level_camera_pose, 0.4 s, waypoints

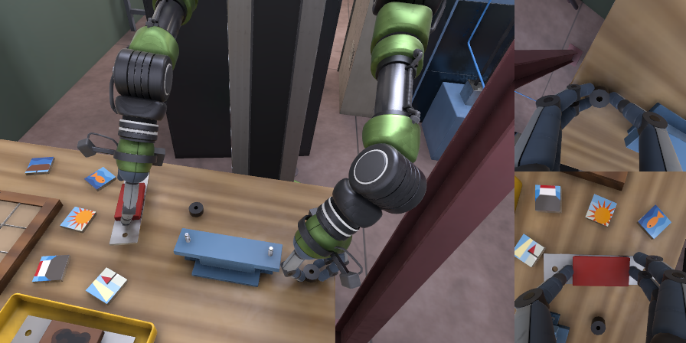R -228 494 386, -34 94 -3, -22 -4 98, 81, tips 0 -47 146, 12 55 147, -12 48 149. L 115 538 264, 0 100 0, -95 0 -31, 20, tips 0 20 145, 12 -17 146, -12 -18 146. Base. Camera 558, 3 73 68, 100 -4 0
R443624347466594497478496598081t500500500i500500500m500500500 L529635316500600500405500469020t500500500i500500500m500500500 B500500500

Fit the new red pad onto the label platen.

R458609339470594484442495582067t500513500m500480500 L529635316500600500405500469005t500489497i500508497m500512496
